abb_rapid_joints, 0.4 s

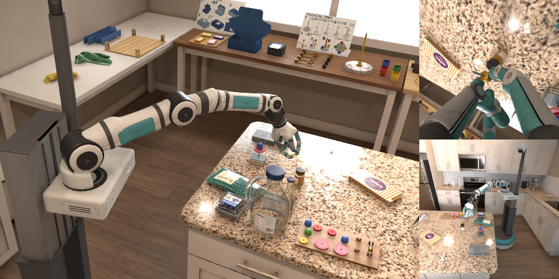R joints -39 71 34 -17 53 -73, 756 487 188, 45 6 -89, -45 88 -17, 39, tips 0 28 99, 14 -7 149, 18 25 147, -15 20 147, -14 -6 149. Torso joints 845. Base. Camera 631 -1122 1204, -12 84 -52, 99 17 4
MoveAbsJ [-38.8,70.6,34.0,-17.4,52.9,-72.7], vmax, fine, tool0;
g_MoveTo 39.5;
Set_thumb [0.0,27.7,99.0];
Set_index [14.2,-6.6,149.4];
Set_middle [18.0,25.0,146.9];
Set_ring [-14.5,20.0,146.9];
Set_little [-14.4,-5.7,149.5];
Set_torso [844.6];
Set_base [0.0,0.0,0.0];

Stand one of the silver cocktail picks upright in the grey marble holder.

MoveAbsJ [-39.0,71.1,33.2,-17.5,53.3,-72.7], vmax, fine, tool0;
g_MoveTo 39.8;
Set_index [11.3,-6.3,148.2];
Set_middle [18.0,25.1,146.9];
Set_ring [-14.3,19.8,146.8];
Set_little [-11.6,-5.5,148.4];
Set_base [-1.8,14.1,0.0];
